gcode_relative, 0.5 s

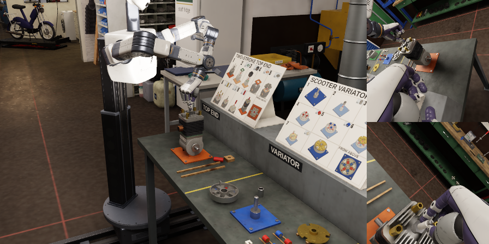R 507 -260 246, -1 -1 -100, -39 -92 1, 0, tips 4 44 121, 20 53 126, 6 45 63, -10 43 56, -22 42 51. L 396 151 322, 0 0 -100, -7 100 0, 15, tips 17 -26 106, 17 -68 107, 7 -43 74, -10 -40 66, -22 -40 59. Base. Camera 1151 -1700 787, -40 84 -36, 90 43 -1

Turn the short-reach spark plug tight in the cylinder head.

T1 G91 G1 X-0.1 Y-0.3 Z-1.0 A0.5 B0.3 C30.4 S2.8
T1 M100 (thumb) -5.9 -23.2 5.6
T1 M100 (index) -3.5 29.5 7.6
T1 M100 (middle) 0.0 -1.3 10.4
T1 M100 (ring) 0.1 -2.3 6.2
T1 M100 (little) 0.6 -2.2 7.1
T2 G91 G1 X0.0 Y0.0 Z0.0 A0.0 B0.0 C0.0 S14.6
M100 (base) 0.1 0.1 0.0
